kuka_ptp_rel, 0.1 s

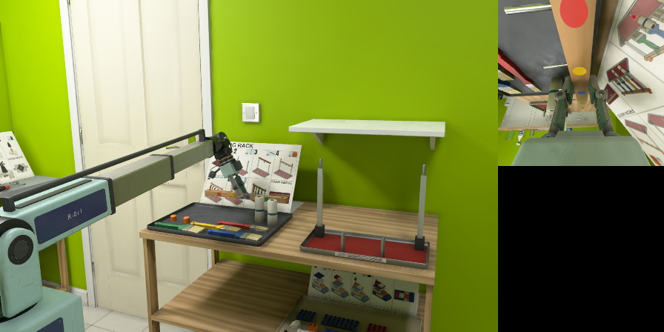R joints -2 93 280 280 -26 -92 -90, 1075 -60 888, 3 -44 -90, 100 2 2, 25. Torso joints 545. Base. Camera -462 -796 1337, 89 41 -19, 41 -91 -2

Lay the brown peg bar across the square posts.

PTP_REL {A1 1.00, A2 0.71, A3 -4.4, A4 -4.4, A5 -0.21, A6 0.60, A7 -1.26}
GRIP(11.3)
